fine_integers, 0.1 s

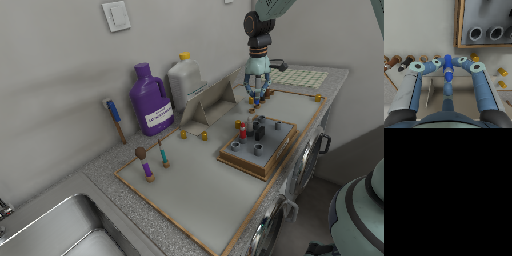R 413 -204 121, 0 0 -100, 52 86 0, 15, tips 0 -15 147, 13 8 147, -13 8 146. Base. Camera 96 469 475, 61 -58 -55, -75 -65 -15
41337,-20422,12138,8422,30258,-55,1488,0,-1515,14659,1330,844,14709,-1342,759,14619,0,0,0

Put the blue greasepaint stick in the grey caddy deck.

39381,-15908,12538,8305,30351,46,52,0,-644,14199,42,136,14014,-251,163,14042,-4,-1,0
